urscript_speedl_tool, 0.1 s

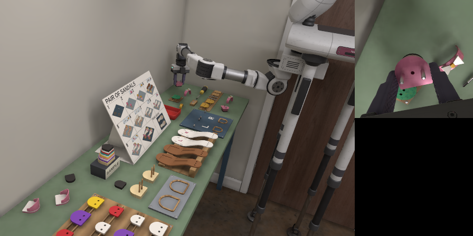R 83 678 1755, 1 100 -2, 93 0 37, 45. Base. Camera 761, 5 47 88, 99 -11 0

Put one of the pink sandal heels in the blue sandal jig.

speedl(in_tool([0.008, 0.002, -0.022, 0.01, 0.09, 0.00]), a=5)
rq_move(159)
set_base([0.000, 0.000, 0.00])
